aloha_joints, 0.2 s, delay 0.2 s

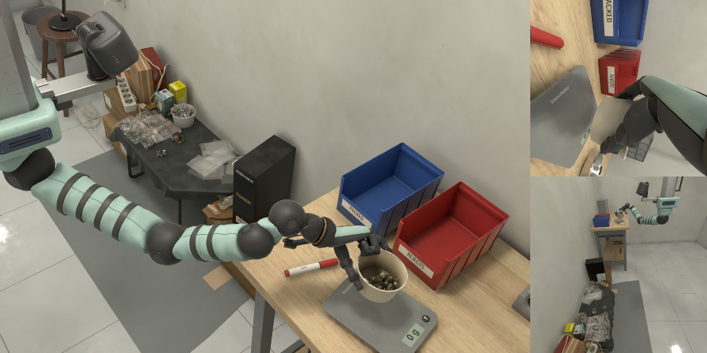R joints 57 71 58 -45 -61 -36, 534 -625 670, 18 -79 -58, 97 22 0, 84, tips 15 -1 125, 25 95 127, 5 99 127, -12 43 56, -28 40 51. Torso joints 9. Base. Camera -99 -1062 1649, 43 57 -70, 83 -55 6
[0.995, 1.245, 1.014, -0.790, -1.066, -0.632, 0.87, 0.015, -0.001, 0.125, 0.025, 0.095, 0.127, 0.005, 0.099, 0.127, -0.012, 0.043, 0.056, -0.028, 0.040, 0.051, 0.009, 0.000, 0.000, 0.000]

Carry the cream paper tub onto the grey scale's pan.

[0.994, 1.246, 1.011, -0.785, -1.065, -0.639, 0.72, 0.016, 0.022, 0.126, 0.027, 0.090, 0.128, 0.004, 0.087, 0.126, -0.012, 0.042, 0.056, -0.027, 0.040, 0.051, 0.009, 0.001, -0.006, 0.001]
